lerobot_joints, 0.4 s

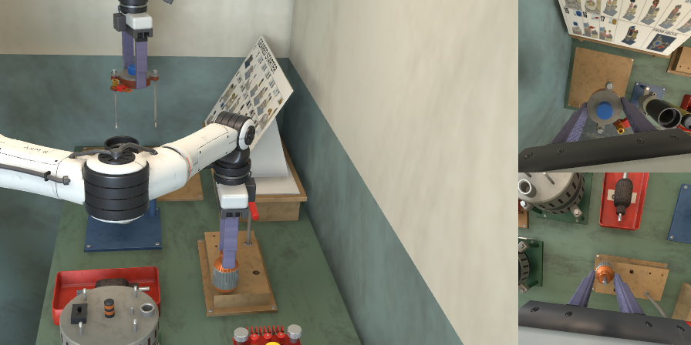R joints 93 58 -98 87 -88 85 -125, 503 -364 116, 0 -1 -100, 43 90 0, 44. L joints 114 24 -106 62 -68 95 31, 570 186 278, 0 0 -100, -9 -100 0, 75. Torso joints 357. Base. Camera -68 -1226 846, 52 71 -47, 82 -56 7
{"right_j1.pos": 93.1, "right_j2.pos": 57.6, "right_j3.pos": -97.7, "right_j4.pos": 87.3, "right_j5.pos": -88.4, "right_j6.pos": 85.0, "right_j7.pos": -125.2, "right_grip.pos": 35, "left_j1.pos": 113.6, "left_j2.pos": 23.8, "left_j3.pos": -106.0, "left_j4.pos": 62.5, "left_j5.pos": -68.2, "left_j6.pos": 94.9, "left_j7.pos": 31.4, "left_grip.pos": 59, "t1.pos": 357.0, "forward.pos": 0.0, "left.pos": 0.0, "turn_left.pos": 0.0}

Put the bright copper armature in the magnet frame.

{"right_j1.pos": 93.4, "right_j2.pos": 57.7, "right_j3.pos": -97.5, "right_j4.pos": 87.5, "right_j5.pos": -88.3, "right_j6.pos": 85.5, "right_j7.pos": -125.0, "right_grip.pos": 0, "left_j1.pos": 113.4, "left_j2.pos": 24.0, "left_j3.pos": -106.0, "left_j4.pos": 62.9, "left_j5.pos": -68.3, "left_j6.pos": 94.6, "left_j7.pos": 31.6, "left_grip.pos": 51, "t1.pos": 360.6, "forward.pos": -0.2, "left.pos": 0.0, "turn_left.pos": 0.0}
